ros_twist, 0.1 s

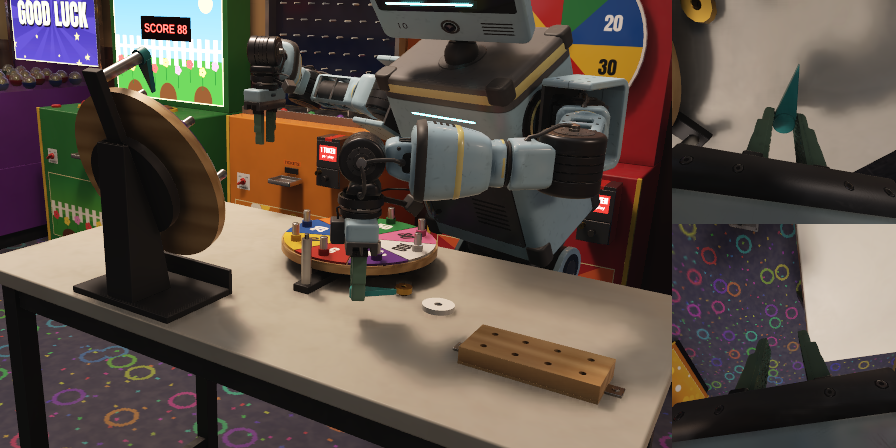R 302 -445 1005, 0 0 -100, 94 33 0, 34. L 599 212 892, 0 0 -100, 64 77 1, 24. Base. Camera 1312 956 1304, -64 -71 -29, -75 66 3

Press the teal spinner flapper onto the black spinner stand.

right_twist: {linear: {x: 0.000, y: 0.000, z: 0.000}, angular: {x: 0.00, y: 0.00, z: 0.00}}
right_gripper: {position: 0.034}
left_twist: {linear: {x: -0.032, y: -0.146, z: 0.103}, angular: {x: 0.00, y: 0.04, z: 1.31}}
left_gripper: {position: 0.000}
cmd_vel: {linear: {x: 0.000, y: 0.000}, angular: {z: 0.00}}
